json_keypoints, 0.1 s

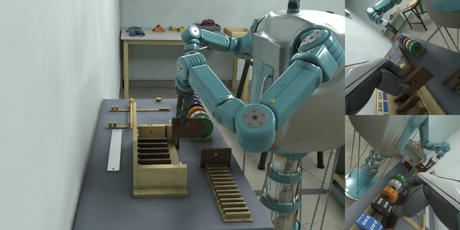R 293 -343 174, 0 0 -100, -2 100 0, 40, tips 15 19 124, 24 74 125, 6 74 125. L 395 63 170, 12 0 -99, -2 100 0, 6, tips 15 -36 124, 24 -57 126, 6 -58 125. Base. Camera 531 1236 601, -8 -94 -34, -100 8 3
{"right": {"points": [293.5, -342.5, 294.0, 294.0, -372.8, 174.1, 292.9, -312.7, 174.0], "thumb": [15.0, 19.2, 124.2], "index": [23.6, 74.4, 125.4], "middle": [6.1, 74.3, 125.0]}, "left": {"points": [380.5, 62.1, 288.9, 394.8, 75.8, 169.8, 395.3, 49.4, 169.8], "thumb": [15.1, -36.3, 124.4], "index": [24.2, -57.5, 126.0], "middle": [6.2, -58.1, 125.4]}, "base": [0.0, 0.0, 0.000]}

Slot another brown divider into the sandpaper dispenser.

{"right": {"points": [293.6, -342.8, 293.9, 294.1, -373.0, 174.0, 292.9, -312.6, 173.9], "thumb": [15.2, 19.7, 124.4], "index": [23.6, 74.6, 125.4], "middle": [6.0, 74.9, 125.2]}, "left": {"points": [425.1, 27.0, 287.8, 440.4, 37.1, 168.8, 440.8, 17.1, 168.8], "thumb": [17.0, -53.1, 118.3], "index": [22.5, -49.0, 122.8], "middle": [5.7, -50.6, 122.2]}, "base": [0.2, 0.0, 0.000]}
